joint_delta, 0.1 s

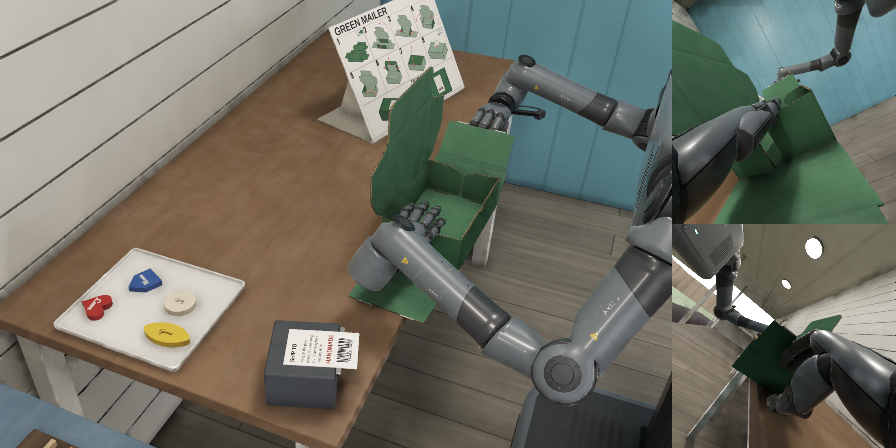R joints -1 44 13 101 128 -87 -74, 451 -251 844, 8 74 -67, 7 67 74, 46, tips 17 16 124, 26 78 125, 6 79 124, -15 78 121. L joints 16 36 -11 101 104 -82 -55, 484 113 790, -16 -50 -85, -10 86 -49, 26, tips 52 -105 74, 33 -143 97, 6 -153 101, -22 -145 95. Torso joints 544. Base. Camera 220 1181 1682, 31 -74 -60, -92 -39 1

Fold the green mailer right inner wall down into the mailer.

R512545481581458552577499t500499500i500500500m500499500r500500500 L503497494487499497499501t499501500i500500500m500499500r500500500
